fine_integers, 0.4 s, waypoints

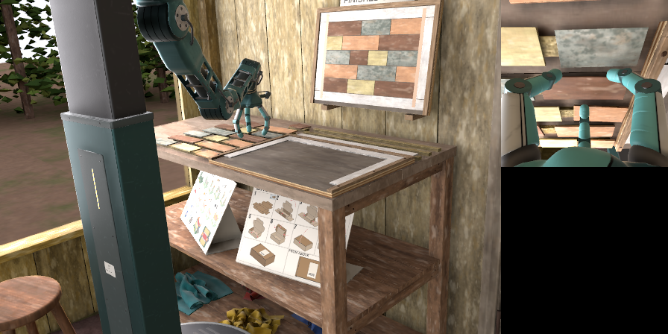R 574 217 35, 0 0 -100, -59 -81 0, 80, tips 0 -48 153, 42 24 152, -41 24 152. Base. Camera -708 -1062 452, 67 68 -29, 69 -72 -8
57378,21678,3477,29842,-9771,-22,7951,0,-4821,15251,4168,2407,15243,-4141,2391,15234,0,0,0

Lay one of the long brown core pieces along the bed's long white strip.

57374,21667,1763,29851,-9769,-15,7997,0,-4887,15252,4167,2385,15243,-4174,2405,15238,16,0,-3
